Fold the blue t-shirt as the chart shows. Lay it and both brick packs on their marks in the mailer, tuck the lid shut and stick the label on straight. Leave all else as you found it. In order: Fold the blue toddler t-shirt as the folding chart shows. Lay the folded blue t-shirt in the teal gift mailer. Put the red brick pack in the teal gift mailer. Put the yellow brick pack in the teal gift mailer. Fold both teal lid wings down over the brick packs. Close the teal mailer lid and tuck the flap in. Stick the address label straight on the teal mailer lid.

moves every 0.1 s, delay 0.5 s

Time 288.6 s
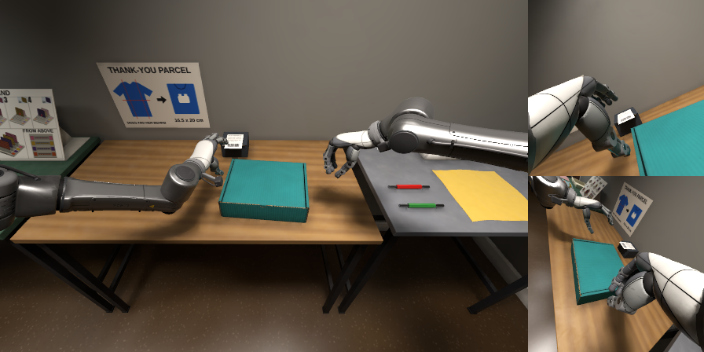C542 R552607373487599493429495571009t516538634i524563635m506563635r489564631e636548294 L464617402526574562500564423090t510502633i525395635m507396635r488395631e381567308 E500542

Lt499506500i500495500m500493500r501548448
Lr502523455
Lr501505476
hold
Lr500500495
B503500500
B511500500
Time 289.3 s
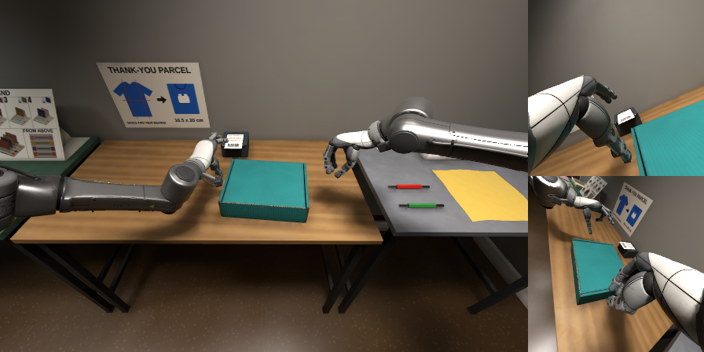C542 R552607373487599493429495571009t516538634i524563635m506563635r489564631e636548294 L464617402526574562500564423104t509510633i526388635m507388636r489456582e381567308 E500542

Lr500500499 B521500500
B531500500
B539500499
B543500499
B544500500
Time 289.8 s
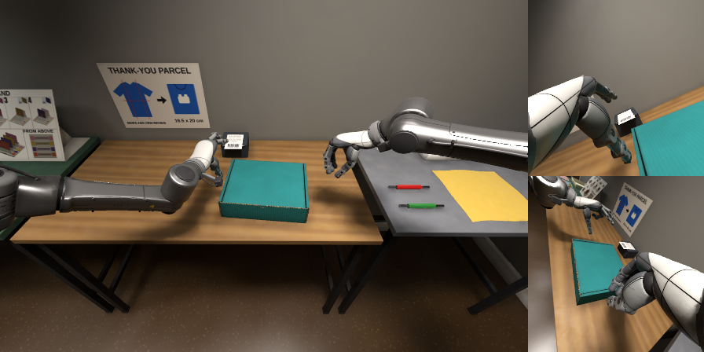C542 R552606373487599494429495571009t516538634i524563635m506563635r489564631e636548295 L465616403526574562500565424104t509510633i525389635m507387636r489457572e381567310 E500542

B541500500
B536500499
B528500499
B518500500
hold
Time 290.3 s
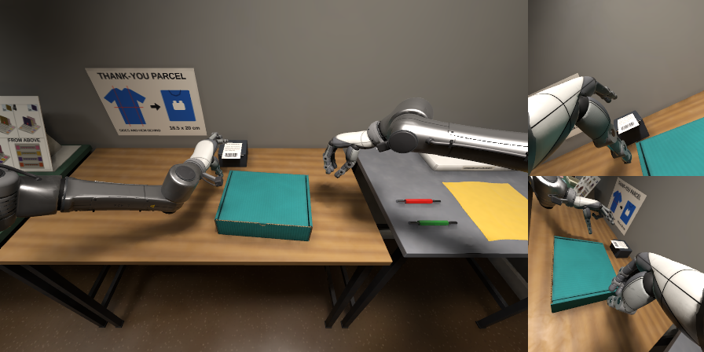C542 R552607373487599493429495571009t516538634i524563635m506563635r489564631e636548293 L465617402526574562500564423104t509510633i525389635m507387636r489457572e381567308 E500542

hold
Lt500499501i500499500m500501500 B500500500
L500500500
L500504503t500497501m500502500
L499505503t500496501i500501500
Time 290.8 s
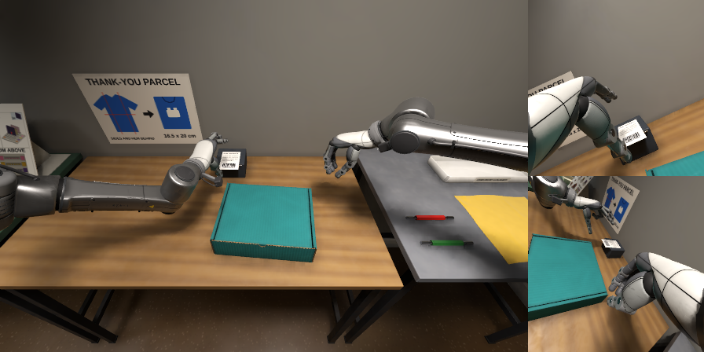C543 R552607372487599493429495571009t516538634i524563635m506563635r489564631e636548292 L464617401526574562500564423104t509510633i525389635m507387635r489457572e380566306 E500542

L498504502501500500500t500487503i500506502m500507501r500500497
L499504501t500500499i500502500m500502500r500500499
L499505501502500500500t500500499i500504500m500504500r500500501
L499506503t500501498m500503499r500500502
L499507503501500499500t501497500i500503500m500504500
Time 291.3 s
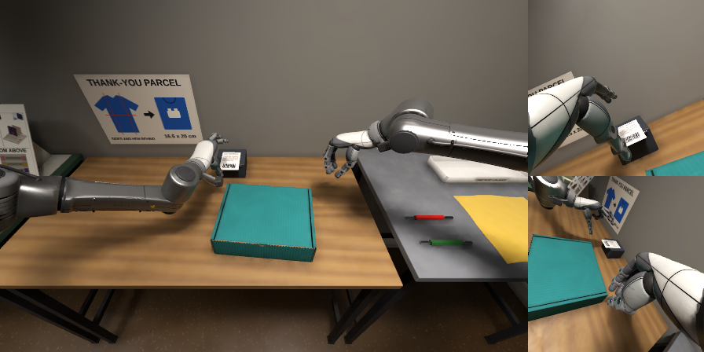C542 R552607373486599493429495571009t516538634i524563635m506563635r489564631e636548293 L464618403526574562500564423102t509507634i525389635m507389635r489457572e381568308 E500542

L499507503501500499500t501496500i500503500m500504500
L498506502501500500500t500494501i500502500r500500499
L499505502502500500500t501483501i500507501m500508500r500500497
L499506502t500498500i500500499m500502500r501500500
L499507502501501500500t500499499i500502499m500504500r500500501e505506502
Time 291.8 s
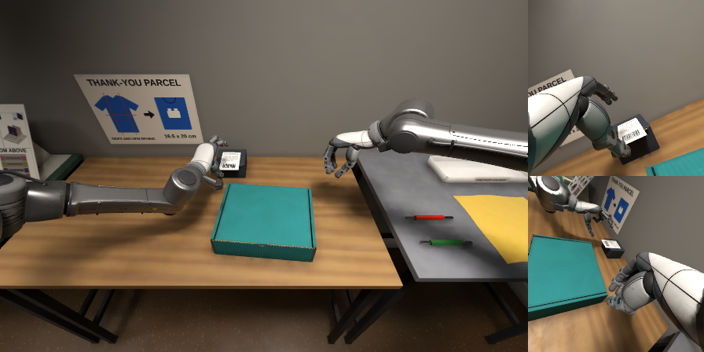C542 R552607373487599493429495571009t516538634i524563635m506563635r489564631e636548294 L464622405526572564500566425091t510502634i525395636m506395635r489457572e382572308 E500542

L499506503t500502499i500501499m500504500e505503503
L499506503501500500500t500498500i500505500
L498506503502500500500t501496500i500506500m500505500
L499506502i500506500m500504500
L499506502501500499500t501497500i500505500m500505500
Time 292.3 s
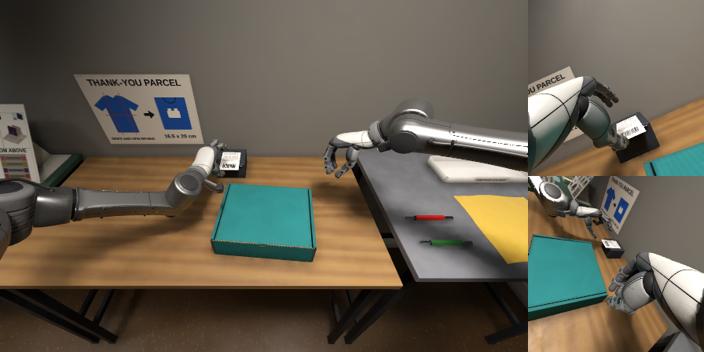C542 R552607373487599493429495571009t516538634i524563635m506563635r489564631e636548294 L463626407527571565500568426078t511494634i525399635m506401636r490457571e383575308 E500542

L499506502t501496500i500506500
L499506503501500500500t500492500m500504499r500500499
L499505503502500500500t500499500i500501500m500501500r501500500
L499504502t500499500i500503500m500503500r500500501
L500503500t500497500r500500501
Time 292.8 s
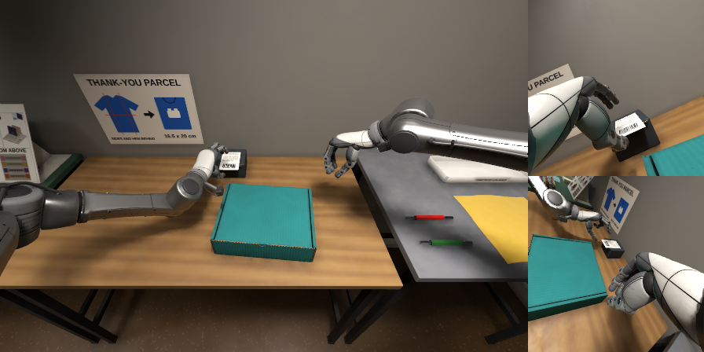C542 R552607373487599493429495571009t516538634i524563635m506563635r489564631e636548294 L463629409527569567500569428066t512490634i525407635m506409636r489456571e385579308 E500542

L499502500t501485499i500508500m500507499r500500498
Lt500499500i500501500m501501500r500500499
hold
Lr500500501
Lm500499500
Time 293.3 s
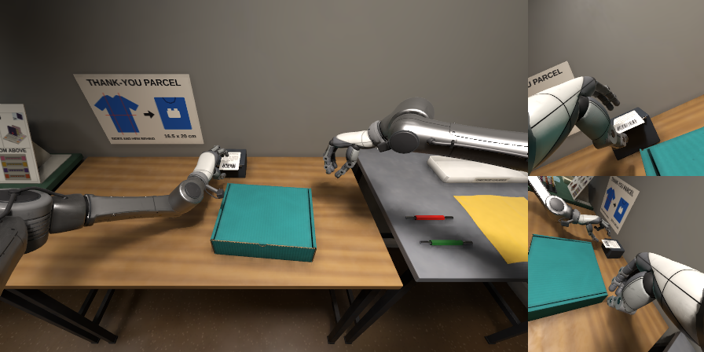C542 R552607373487599493429495571009t516538634i524563635m506563635r489564631e636548294 L463633411527568568500570429056t513486634i525413635m506413635r489457572e387582308 E500542

hold
L500500500
L500501500t500499500
L501502501i500501500m500501500
L501502502501500500500
L501503503t500495500i500502500m500502500
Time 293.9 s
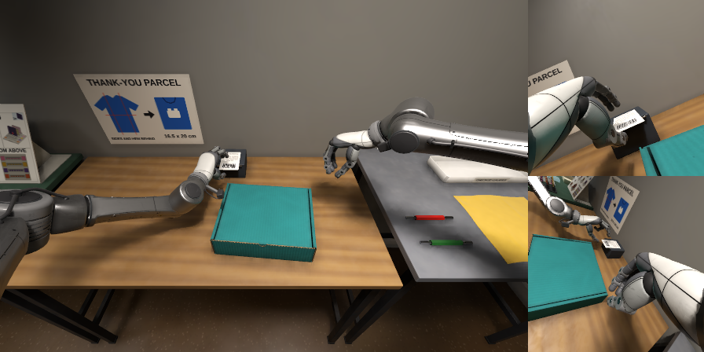C542 R552607373487599493429495571009t516538634i524563635m506563635r489564631e636548294 L463633411527568568500570429054t513484634i525414635m507414635r489456571e387582308 E500542

L502503503t500499500e508502505
L502503504t500496500i500502500m500502500
L501504504t500501500m500501500
L501504503
L501503503t500501500
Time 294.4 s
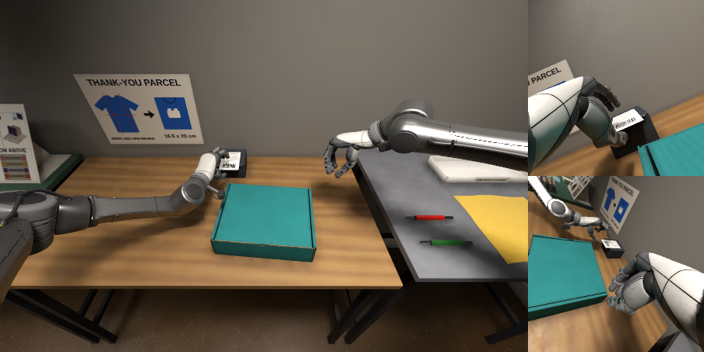C542 R552607373487599493429495571009t516538634i524563635m506563635r489564631e636548294 L463635412527568568500571430051t513483634i525415635m507415635r489456571e388583309 E500542

L501503503
L501503503
L501502501
L500501500
hold
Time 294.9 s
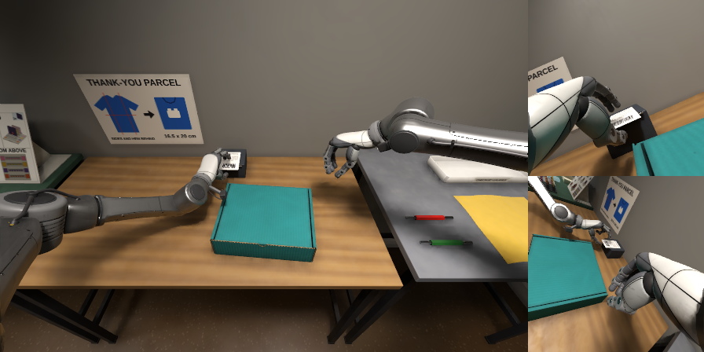C542 R552607373487599493429495571009t516538634i524563635m506563635r489564631e636548294 L464637415527568568500571430048t513482634i525417635m507417635r489456571e391585310 E500542

L500499499
hold
hold
Lt501496500i500503500m500503500
Lt501493500i500507500m500507500
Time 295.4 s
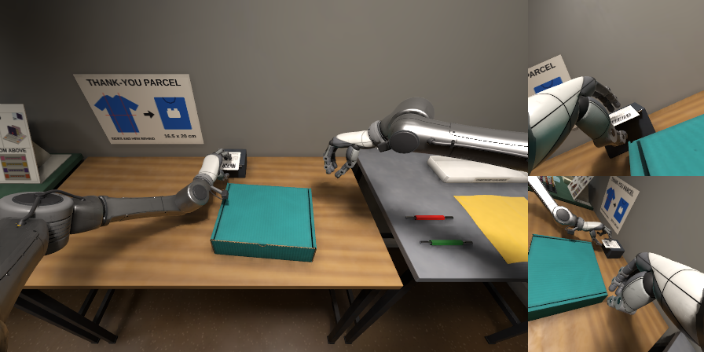C542 R552607373487599493429495571009t516538634i524563635m506563635r489564631e636548294 L464639416527568568500571430048t513482634i525417635m507417635r489456571e393586310 E500542

Lt502490500i500509500m500510500
Lt500497500i500504500m500503500
Lt501491498i500504499m500504499r500500499
Lt500501500i500501500m500501500r500500501
Lt500498500i500504500m500505500r500500501
Lt500499501r500500501
Lt500492499m500504499r500500499
Lt502478494i499509498m499509497r500500497
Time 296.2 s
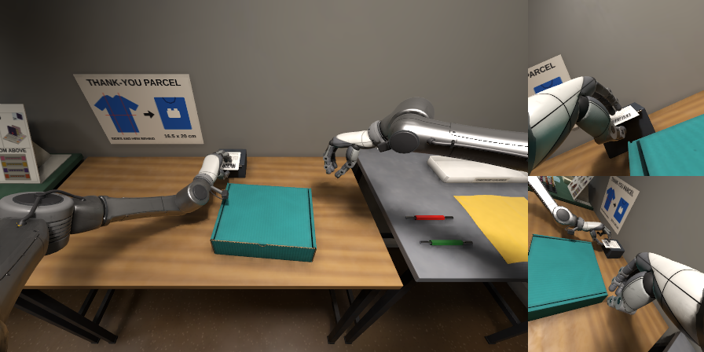C542 R552607373487599493429495571009t516538634i524563635m506563635r489564631e636548294 L465639416527568568500571430031t515473634i525425635m507425635r489456571e393586310 E500542

Lt500501500i500499500m500500501r500500499
Lt499506502i501499501r500500501
Li501496501m500495502
Lm500498500
hold
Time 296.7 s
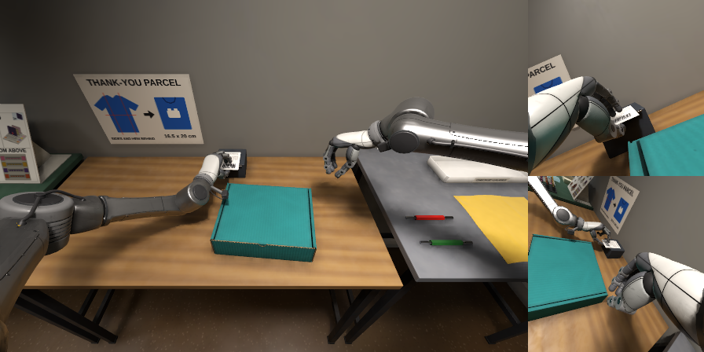C542 R552607373487599493429495571009t516538634i524563635m506563635r489564631e636548294 L465639416527568568500571430015t516463633i525431635m507432634r489456571e393586310 E500542

hold
L500499502i500501500m500501500
L500499504t500498500m500502500
Lt500496499i499500500m500501500
Lt501490498i499503500m500503499r500500498
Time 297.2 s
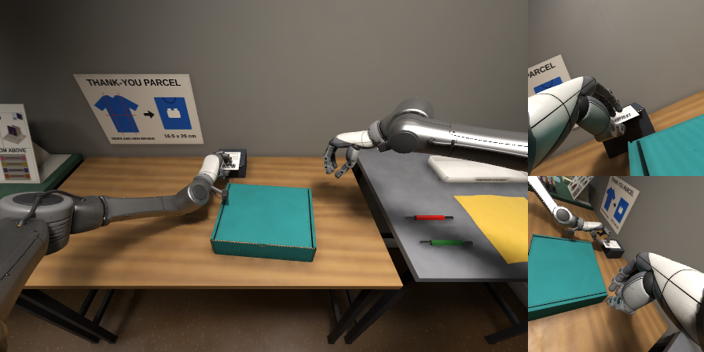C542 R552607373487599493429495571009t516538634i524563635m506563635r489564631e636548294 L464639416527568568500571430023t515469635i526430635m507429635r489456571e393586310 E500542

Lt500497500i500502500m500503500r499500500
Li501500500m500501500r499500500
Lt500496499i500502499m500503499r500500499
L500498499t500501500i500502500m500501500r501500500
Lt500496499i500502500m500502500
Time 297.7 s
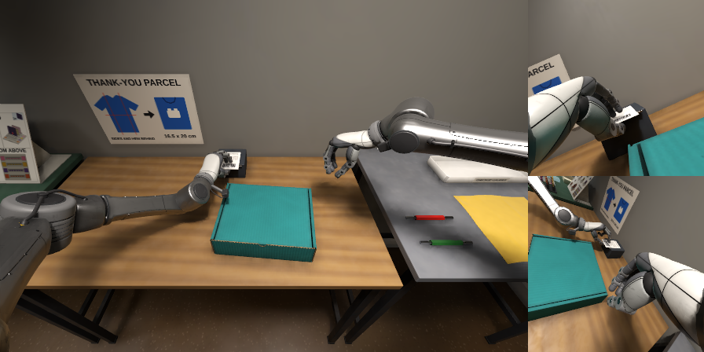C542 R552607373487599493429495571009t516538634i524563635m506563635r489564631e636548294 L465639417527568568500571430018t516465634i525431635m507431635r489456571e394586311 E500542

Lt500502501i500499501m500499501r500500501
Li500502501m500502501
Lt500499500i500501500m500502500
Lt501490497i500506498m500506498r500500497
L499498499t500498500i500503500m500503500r500500501
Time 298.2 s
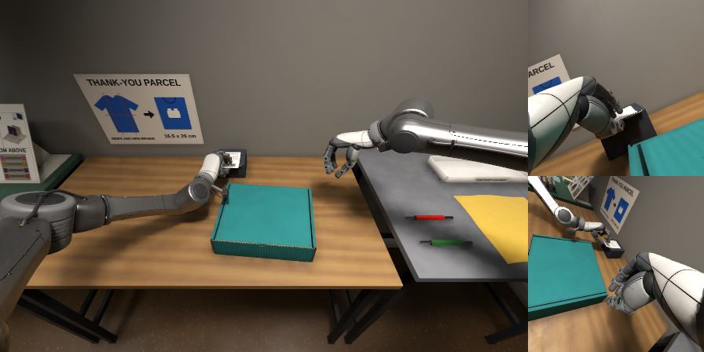C542 R552607373487599493429495571009t516538634i524563635m506563635r489564631e636548294 L465639417527568568500571430012t517462634i525434635m507434635r490457571e394586311 E500542

Lt500499500i500502500m500501500r500500501
Lt500494498i499503499m500504498r500500499
Lt501485494i499507497m499507496r500500497
Lt501487495r500500497
Lt500490496i499505498m499507497r500500497
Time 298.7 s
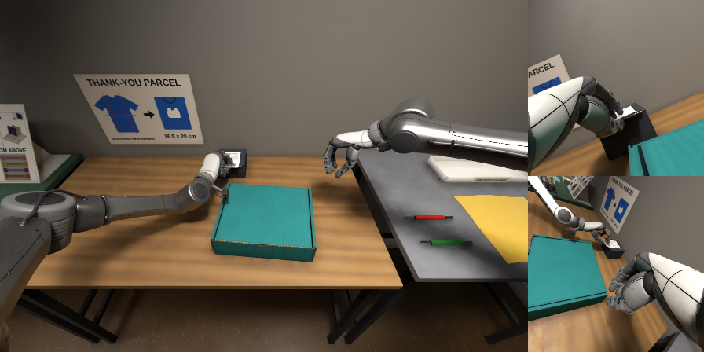C542 R552607373487599493429495571009t516538634i524563635m506563635r489564631e636548294 L465638417527568568500571430003t517457633i525438635m507438635r489456570e394586311 E500542

Lt500490496i499506498m500508496r500500497
L500499498t500489496r500500497
Lt500489496r500499497
Lt500489496r500499497
Lt500489496i499506498m499509497r500499497
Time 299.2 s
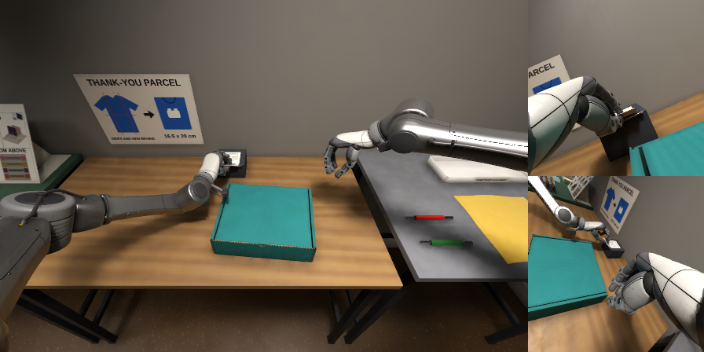C542 R552607373486599493429495571009t516538634i524563635m506563635r489564631e636548294 L465638418527568568500571430000t518454632i525441634m506439634r489456568e394586311 E500542

Lt500489496r500499497
Lt500489496i499507498m499509496
Lt500488496r500499499
Lt500488495r500499499
L500498499t500488495
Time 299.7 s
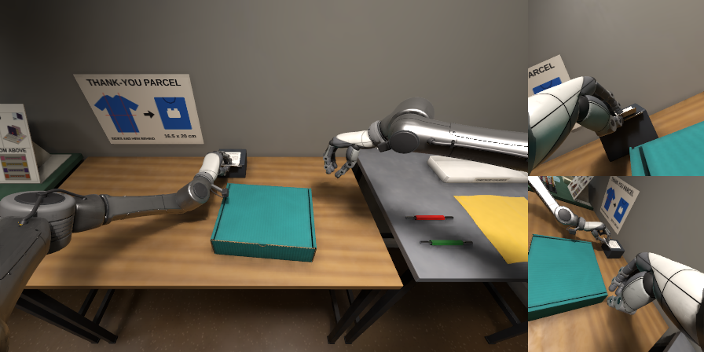C542 R552607373487599493429495571009t516538634i524563635m506563635r489564631e636548294 L465638418527568568500571430000t518454632i525441634m507439634r489455563e394586311 E500542

L500497499t500488495
L500495499t500488495
L500494500t500488495i498507497m500510496
L500492500t500488495
L500491500t499488495i498508497e501494503
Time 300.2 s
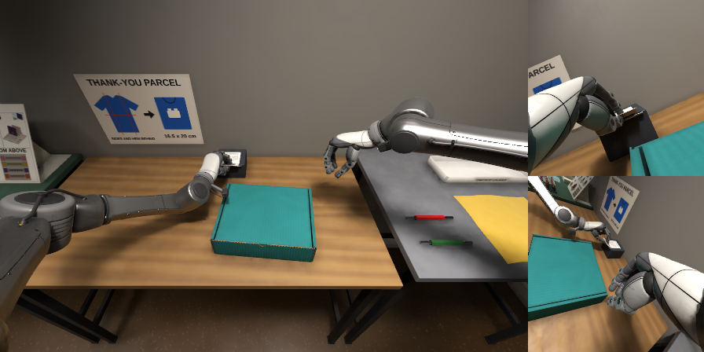C542 R552607373487599493429495571009t516538634i524563635m506563635r489564631e636548294 L465638418527568568500571430000t518454633i525441634m506440635r489454560e394586311 E500542

L500491500t499487495
L500491501t499487495m499508496
L500491501t499487495
L499491501t499487495
L499492501t499487495
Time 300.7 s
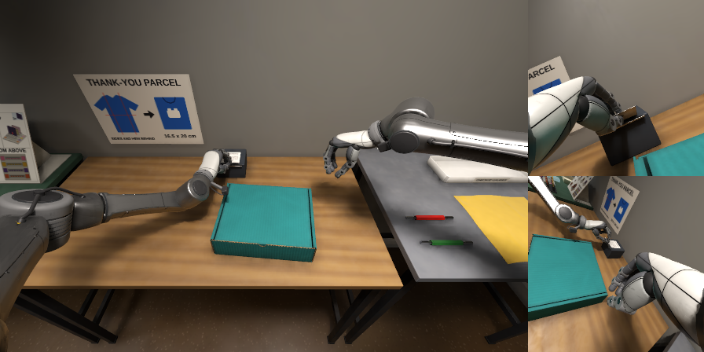C542 R552607373487599493429495571009t516538634i524563635m506563635r489564631e636548293 L465635418527568568500571430000t518454632i525442634m507441635r489454560e393584311 E500542

L499492501t499487495
L500492501t499488495
L500492502t499488495
L500493502t499488495
L500493501t499488495
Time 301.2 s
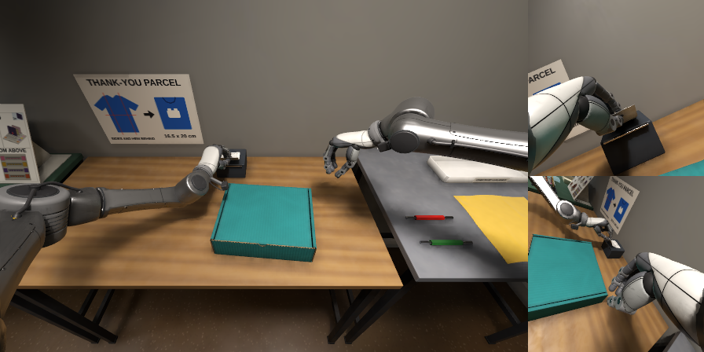C542 R552607373486599493429495571009t516538634i524563635m506563635r489564631e636548294 L465631419527568568500571430000t518453633i525441635m507442634r489454560e392582312 E500542

L500494500t499488495
L499496500t499488495
Lt499488495i499509496
Lt499488495
Lt498488495
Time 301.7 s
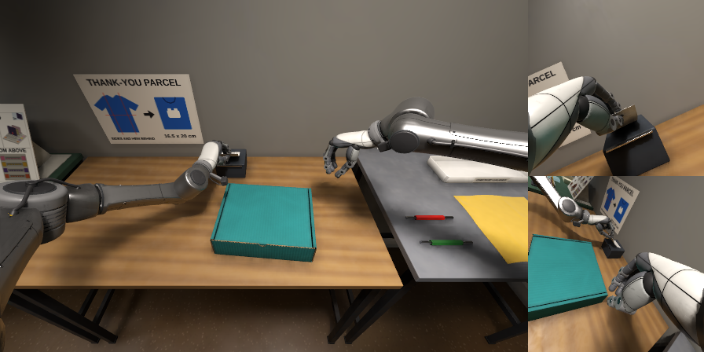C542 R552607373487599493429495571009t516538634i524563635m506563635r489564631e636548294 L465628421527568568500571430000t518453633i525441635m507442634r489454560e392580313 E500542

Lt498488495i498508497
L500498499t498488495
L500496499t498488495
L500494500t498488495e503494504
L500491500t498488495e502494503
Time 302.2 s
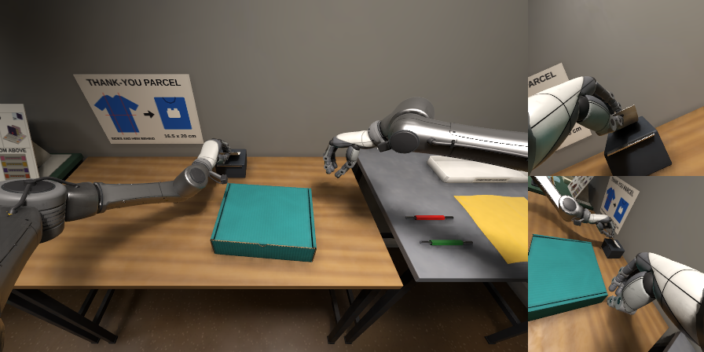C542 R552607373487599493429495571009t516538634i524563635m506563635r489564631e636548294 L464627421527568568500571430000t518454633i525442634m507442634r489454560e392580313 E500542

L500488500t498488495e500494502
L499486500t498488495
L499484499t498488495
L500483497t498488495
L501482495t498488495
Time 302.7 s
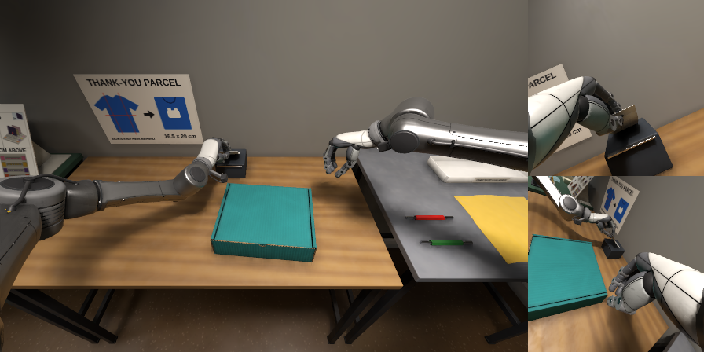C542 R552607373487599493429495571009t516538634i524563635m506563635r489564631e636548294 L465625421527568568500571430000t518454633i525442634m507442634r489454560e392578313 E500542

L501483493t498488495
L502485491t498488495i498509496e497489501
L503489490t498488495
L503492490t498488495m499506497
L503495489t498488495
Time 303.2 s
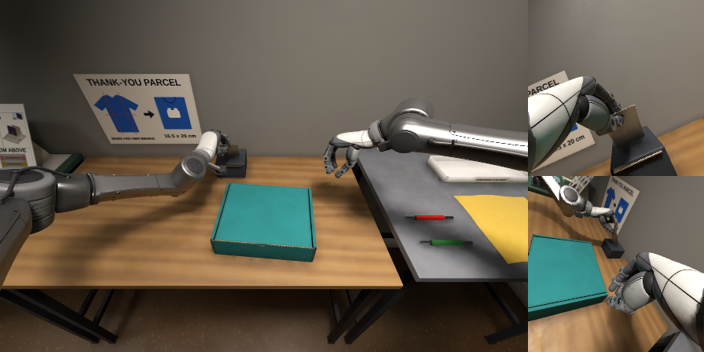C542 R552606373486599493429495571009t516538634i524563635m506563635r489564631e636548294 L465617421527568568500571430000t518454633i525442634m507442634r489454560e390573313 E500542

L504496489t498488496
L504497488t497488496
L505497487t497488496
L505497487501501500500t497487495m500507497
L506497486t497487495e500499500
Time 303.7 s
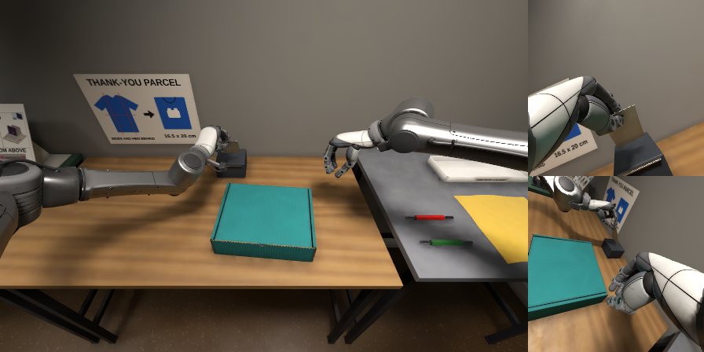C542 R552606373486599493429495571009t516538634i524563635m506563635r489564631e636548294 L466612416527568568500571430000t518454633i524442634m506442634r489454560e387568313 E500542

L507497485t497487495e501498501
L508497484500501500500t497487495e500499500
L508498484t497487494e500501500
L508498483501501500500t497487494e500501500
L508499484501501500500t497487495
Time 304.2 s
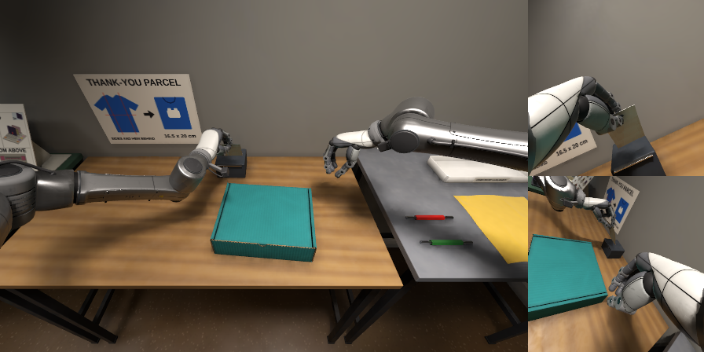C542 R552607373486599493429495571009t516538634i524563635m506563635r489564631e636548294 L469611409528567569500572430000t518454633i524442634m506443635r489454560e385568311 E500542

L507499486t497487495
L506499489500501500500t497487495
L504499492t496487495
Lt496487495
L500499498t496487495
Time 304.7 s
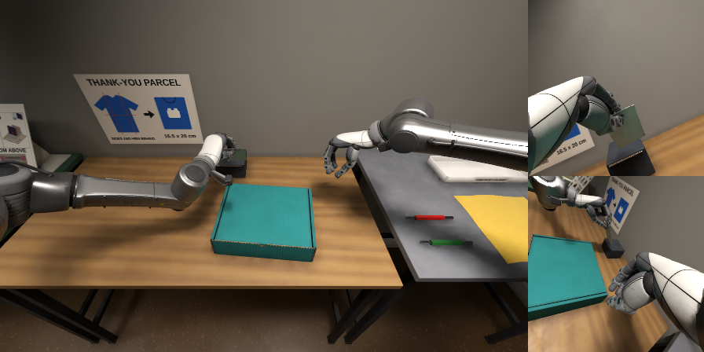C542 R552607373486599493429495571009t516538634i524563635m506563635r489564631e636548294 L474610401529567569499572431000t518454633i524442634m507443635r489454560e384568311 E500542

Lt496487495
Lt496487495
Lt496487495
R498499498500499500500 L501499497500501500500t496487495
R496499498500498500500 L502498495t496488495
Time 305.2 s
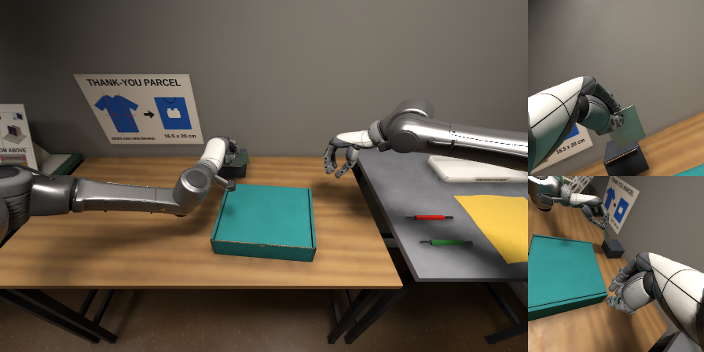C542 R552607373487599493429495571009t516538634i524563635m506563635r489564631e636548294 L476610398529567569498572431000t518454633i524442634m507443635r489454560e384568311 E500542

R495499498500497500500 L504498492t496488495
R494500497500496500500t500501500m500499500r500499500 L506498490500501500500t496488495
R492500497500495500500t500503499i500499500 L507498488t495488495
R491500497500495500500t501508498i500497499m500498499 L507497487500501500500t495488495e503500502
R491500497499495500500t499500500i500501500m500501500 L508498486500502500500t495488495e503500502
R491500497499494500500t500504499i500499500m500499500r500499500 L509498486t495488495e503501502
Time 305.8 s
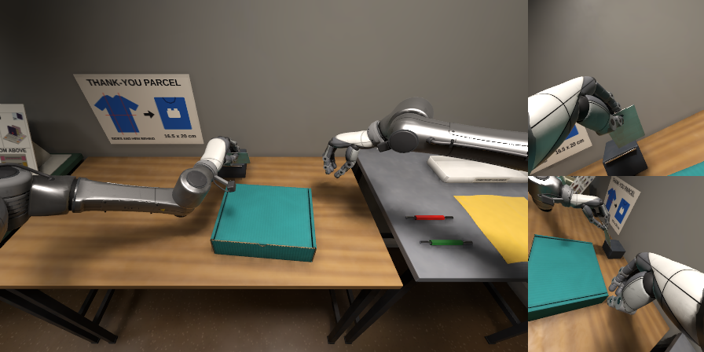C542 R551607373487599493428495569009t516538634i524563635m506563635r489564631e635548294 L476610397530567568497572431000t518454633i524442634m507443635r489454560e384568311 E500542

R491501496500494500500t499497501i500501501m500500501 L509498486500501499500t495488495e504503502
R492501497500495500500t500501500 L508499487t495488495e504503502
R492501497499495500500t500508498i500496499m500498499 L508499487501501500500t495488495
R491501497500494500500t500499501i500499500m500499500 L508499487t495488495
R491501497500494499500 L508499486500501500500t495488495
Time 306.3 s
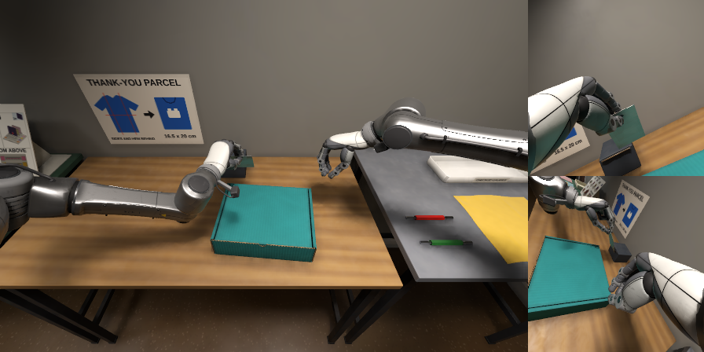C542 R547607371487599491422496562004t517542633i524562635m506562635r489563631e633549298 L481609390531567567495572431000t518454633i524442634m507443635r489454560e385569311 E500542

R492501497500495499500i500501501r500499500 L509499487t495488495
R492501497500495500500 L509499487t495488495
R493502498499495501500i500499500 L509500487t494488495e507503504
R493502498499495500500 L509500487t494488495
R492502497500495500500m500499500 L509501487t494488496
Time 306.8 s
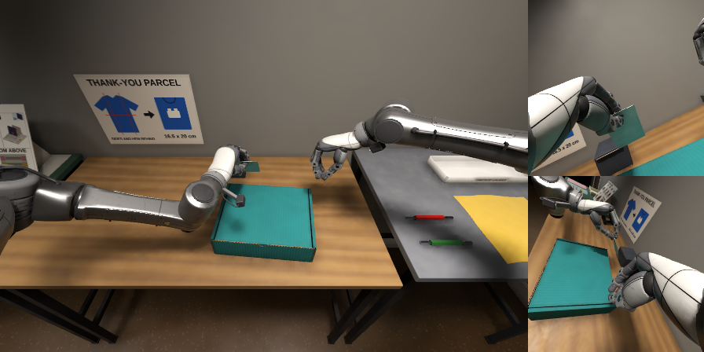C542 R542609370489599489415496553000t518544634i525560635m506560635r489562631e630551301 L486609383533566567495572431000t518454633i524442634m507443635r489454560e386571311 E500542

R492502497500495500500 L508502487t494488496
R493502498500495500500t500502500i500498500m500498500r500498500 L508502487t494488495
R492502498500495500500t501505500i500495500m500495500r500495500 L508503487t494488495
R492502498500495500500t500503500i500497500m500499500r500495500 L509504487t494488495e509505504
R493502498500495500500t501510497i499494498m500497499r500496500 L509504487t494488495
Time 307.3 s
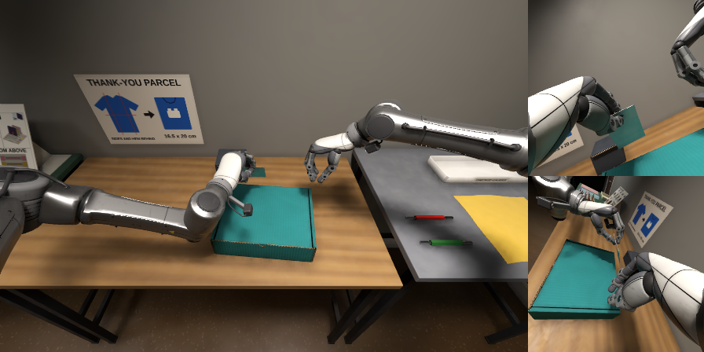C542 R538610369490599487411497545004t517541635i525560636m506561635r489561631e627552304 L491609377533566567495572431000t518454633i524442634m507443635r489454560e389573313 E500542

R493502498500495500500t502520492i498489495m500494497 L509504488t494488495
R493503497499495500500t503529487i497484493m500491496 L509505488t494488495
R493503498499495500500t502520491i498488495m500494497 L509506487t494488495
R494503498500496500500t502510496i498493497m499498499 L507505488t494488495
R495502498500497500500t500500499i499498499m499501500 L507504490t494488495
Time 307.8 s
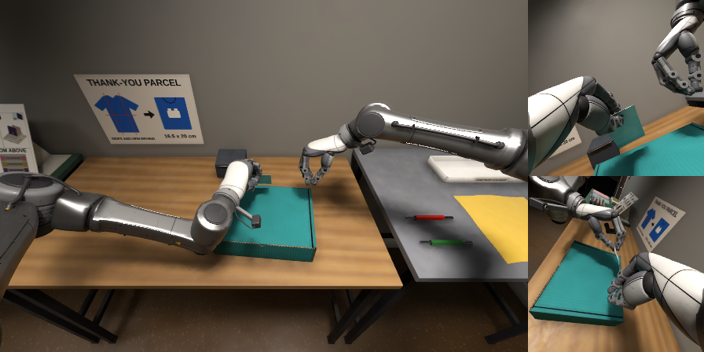C542 R534612369491599486407497536000t517544635i525557636m506557635r489556631e624555307 L496611370533566567495572431000t518454633i524442634m507443635r489454560e393577314 E500542

R496501499500497500500t500499499 L505503493t494488495
R497501499 L503502495t494488495
L501501497t494488495
Lt494487495
Lt494487495
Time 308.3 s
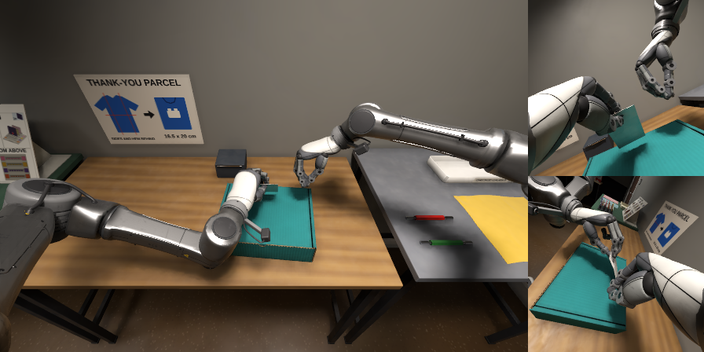C542 R531614368492598484404497527000t518548633i525557636m506554634r489555631e621557309 L500614364533566567495572431000t518454633i524442634m507443635r489454560e397583314 E500542

Lt494487495
Lt494487495
Lt494487495
Rt500503500 L499500499500501500500t494487495e499495502
L498501499500502500500t494487495
L498501499500503500500t494487495
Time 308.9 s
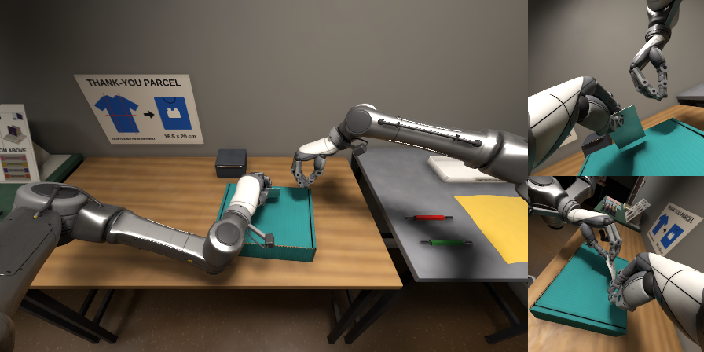C542 R530614368493598484403497525000t518546633i525557635m506555634r489555631e620557310 L502615363533566567495572431000t518454633i524442634m506443635r489454560e398584314 E500542

L498501499500503500500t494487495
L498502499500502500500t494487495
L498503499t494487495
L499504498t494487495
L500505496t494487495
L500505495t494487495
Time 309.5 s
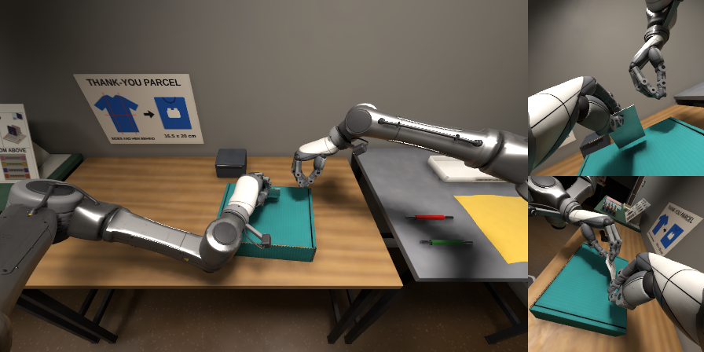C542 R530614368493598484403497525000t518546634i525557635m506555634r489555631e620557310 L501616363535566566492572431000t518454633i524442634m507443635r489454560e396582314 E500542

L499504495t494487495
L499503495t494487495
L499503495t494487495
L499504495t494487495
L500504495t494487495
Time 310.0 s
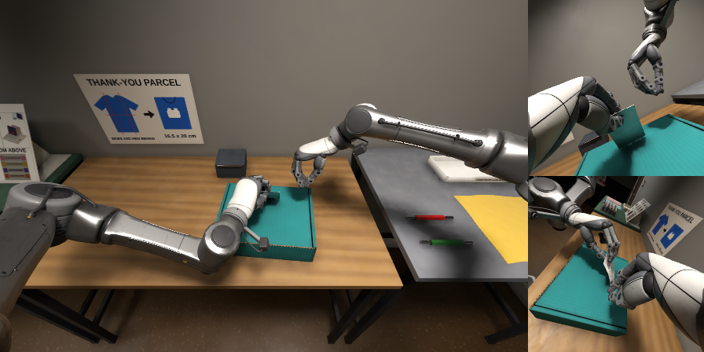C542 R530614368493598484403497525000t518546634i525557635m506555634r489555631e620557310 L501619362536566566491572431000t518454633i524442634m507443635r489454560e396584313 E500542

L500503494501500500500t494487495
L499503494t494487495e501501500
L499503495t494487495
L500503495t494487495
L500504495501500500500t494487495
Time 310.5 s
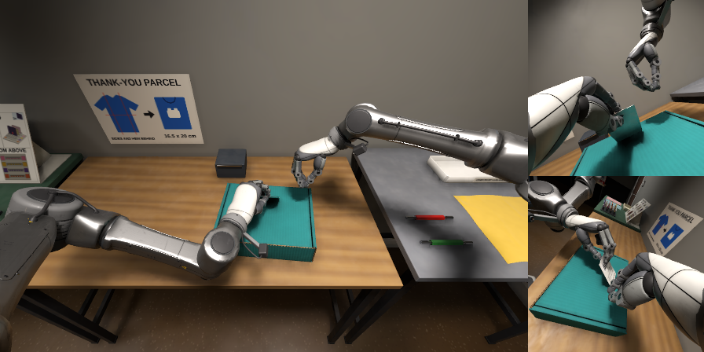C542 R530614368493598484403497525000t518546634i525557635m506555634r489555631e620557310 L501621359536566566491572431000t518454633i524442634m507443635r489454560e396586312 E500542

L499504495t494487495
L499504495t494487495
L499504495t494487495
L499504496501500500500t494487495
L500504496t494487495
